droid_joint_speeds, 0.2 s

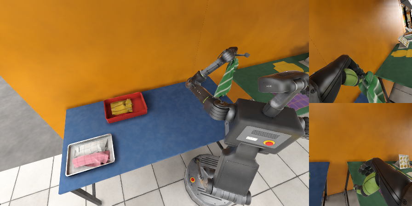R joints 27 53 -4 119 59 -63 38, 521 -262 1121, 35 46 -81, 93 -3 38, 40, tips 15 19 124, 21 74 125, 4 74 125, -13 75 121, -28 77 109. L joints 74 35 -30 116 46 -89 52, 538 134 1301, 47 -35 -81, -86 1 -50, 0, tips 14 -39 125, 21 -47 125, 4 -48 125, -13 -47 122, -27 -49 109. Torso joints 471. Base. Camera -586 412 1909, 64 20 -74, 29 -96 -2

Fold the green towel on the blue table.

[0.00, 0.00, 0.00, -0.02, 0.01, 0.01, -0.02, 0.59, 0.000, 0.000, 0.000, 0.000, 0.000, 0.000, 0.000, 0.000, 0.000, 0.000, 0.000, 0.000, 0.000, 0.000, 0.000, 0.00, -0.01, -0.01, -0.02, -0.01, 0.01, 0.00, 1.00, 0.000, 0.000, 0.000, 0.000, 0.000, 0.000, 0.000, 0.000, 0.000, 0.000, 0.000, 0.000, 0.000, 0.000, 0.000, 0.000, -0.120, 0.102, -0.09]
